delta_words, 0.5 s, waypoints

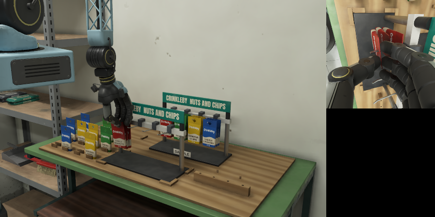R -176 415 1323, 18 96 23, 59 -29 75, 0, tips 0 -11 176, 30 7 178, 0 10 178, -30 8 177. Camera 614, 0 26 96, 100 0 0

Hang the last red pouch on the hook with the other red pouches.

R right 3 up 1 away 4t500499500i500501500m500501500r500501500
